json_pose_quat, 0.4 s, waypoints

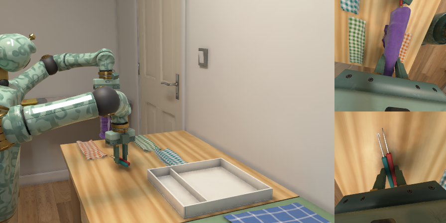R 547 -1 35, -1 0 -100, 97 25 -1, 24. L 557 235 213, -3 -10 -99, -100 0 3, 25. Base. Camera 189 -1307 521, 39 90 -21, 92 -40 -1
{"right": {"position": [0.547, -0.001, 0.035], "rotation": [0.003, -0.612, -0.791, 0.001], "gripper": 0.024}, "left": {"position": [0.557, 0.235, 0.213], "rotation": [0.047, 0.707, -0.706, 0.025], "gripper": 0.025}, "base": [0.000, 0.000, 0.000]}

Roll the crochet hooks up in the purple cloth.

{"right": {"position": [0.535, -0.039, 0.040], "rotation": [0.006, -0.616, -0.788, 0.000], "gripper": 0.022}, "left": {"position": [0.561, 0.225, 0.213], "rotation": [0.050, 0.707, -0.705, 0.023], "gripper": 0.023}}
